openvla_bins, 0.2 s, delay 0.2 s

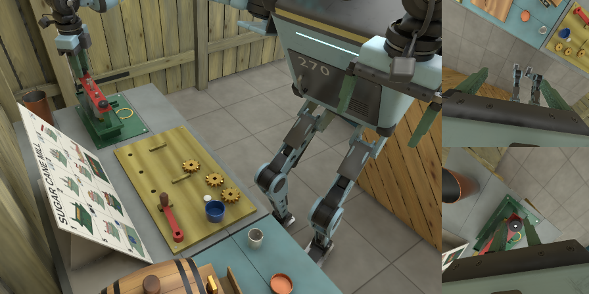R -420 -234 1009, -2 74 68, 10 -67 74, 34. L 253 -42 539, -3 74 67, -73 -47 49, 110. Base. Camera 641, 2 -74 -67

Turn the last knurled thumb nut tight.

128 128 128 129 95 98 0 128 128 128 128 128 128 255 128 128 128
